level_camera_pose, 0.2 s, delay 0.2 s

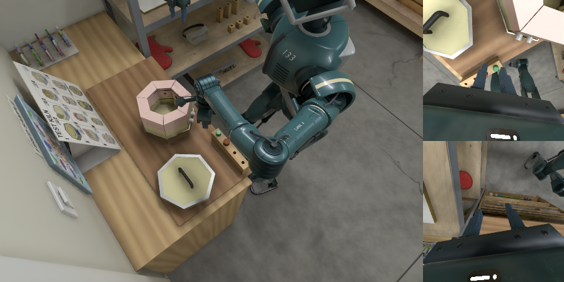R -135 863 1074, 0 100 0, 85 0 -53, 50. L -5 880 533, -1 100 0, 15 0 99, 27. Base. Camera 1872, 1 89 46, 100 -2 0
R466716519500600500585500447050 L499720383499600500515500599027 B500500500

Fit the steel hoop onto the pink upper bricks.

R469715505500600499585500447040 L495719375500600500504500600040
